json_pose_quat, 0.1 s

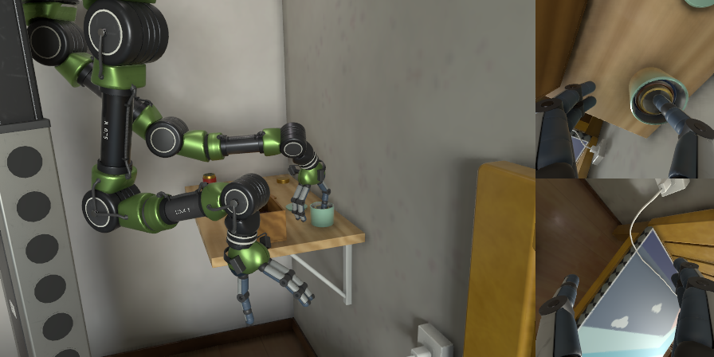R 202 -484 21, 22 -46 -86, 36 -79 50, 126, tips 0 -75 146, 12 74 147, -12 74 147. L 588 -212 50, -1 0 -100, 100 0 -1, 79, tips 0 49 145, 12 -48 147, -12 -48 147. Base. Camera -308 -1093 515, 61 74 -27, 76 -65 -5
{"right": {"position": [0.202, -0.484, 0.021], "rotation": [0.254, 0.943, 0.207, 0.059], "gripper": 0.126, "thumb": [0.000, -0.075, 0.146], "index": [0.012, 0.074, 0.147], "middle": [-0.012, 0.074, 0.147]}, "left": {"position": [0.588, -0.212, 0.050], "rotation": [0.003, -0.706, -0.708, 0.002], "gripper": 0.079, "thumb": [0.000, 0.049, 0.145], "index": [0.012, -0.048, 0.147], "middle": [-0.012, -0.048, 0.147]}, "base": [0.000, 0.000, 0.000]}

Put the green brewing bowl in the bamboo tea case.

{"left": {"position": [0.585, -0.211, 0.060], "rotation": [0.002, -0.706, -0.708, 0.002], "gripper": 0.080}}
